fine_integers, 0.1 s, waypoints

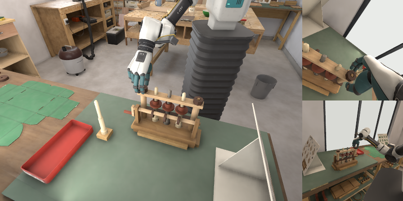R 505 -462 230, 0 0 -100, 93 -36 0, 42, tips 15 18 124, 24 75 125, 6 75 125, -10 40 66, -22 39 59. Base. Camera 1037 -431 607, -76 0 -65, -1 100 1
50495,-46235,23045,-25889,-17755,-74,4205,1508,1831,12417,2352,7527,12495,576,7544,12505,-1019,4011,6559,-2174,3942,5920,0,0,0

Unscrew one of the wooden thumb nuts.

50703,-46119,22997,-31167,-3931,31,4261,1496,1844,12417,2348,7510,12493,575,7531,12504,-1029,4072,6602,-2094,3860,5929,-12,-1,-6
